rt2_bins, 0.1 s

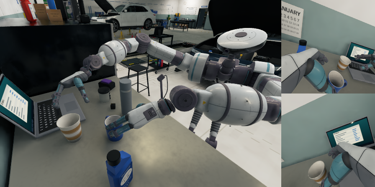R 932 -594 149, 50 61 -61, 77 -64 0, 113, tips 21 -9 153, 30 125 155, 5 124 154. L 885 -319 140, -4 -76 -64, -100 8 -3, 114, tips 21 9 153, 30 -125 155, 6 -125 155. Camera 1185 -49 514, -72 -45 -53, -54 84 2

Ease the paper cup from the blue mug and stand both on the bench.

1 128 128 128 128 128 128 12 128 128 128 128 128 128 128 128 128 128 128 128 128 128 128 11 128 128 128 128 128 128 128 128 128
